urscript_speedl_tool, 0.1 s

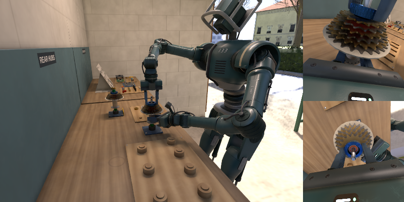R -5 293 910, 0 100 0, 99 0 12, 45. L -6 383 910, -79 16 59, 60 0 80, 33. Base. Camera 453, -1 30 95, 100 2 0

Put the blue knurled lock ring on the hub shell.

speedl(in_tool([0.000, 0.000, 0.000, -0.01, -0.04, -1.12]), a=5) # right
rq_move(171) # right
speedl(in_tool([0.000, 0.000, 0.000, 0.00, 0.00, 0.00]), a=5) # left
rq_move(255) # left
set_base([0.000, 0.000, 0.00])
